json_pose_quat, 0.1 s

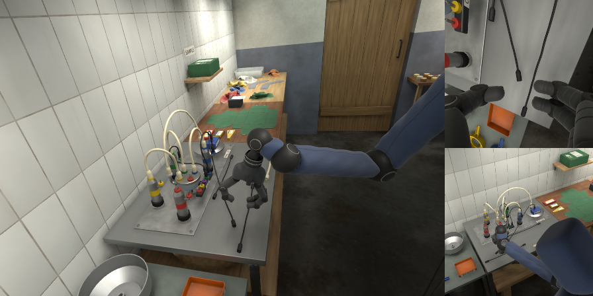R 788 -392 109, 29 -10 -95, -93 21 -31, 44, tips 0 -34 159, 15 32 160, -15 33 160. Base. Camera 883 288 701, -8 -88 -47, -98 15 -12
{"arm": {"position": [0.788, -0.392, 0.109], "rotation": [0.082, -0.614, 0.774, -0.133], "gripper": 0.044, "thumb": [0.000, -0.034, 0.159], "index": [0.015, 0.032, 0.160], "middle": [-0.015, 0.033, 0.160]}, "base": [0.000, 0.000, 0.000]}

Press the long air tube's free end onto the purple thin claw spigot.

{"arm": {"position": [0.796, -0.386, 0.096], "rotation": [0.068, -0.599, 0.792, -0.095], "gripper": 0.045}}
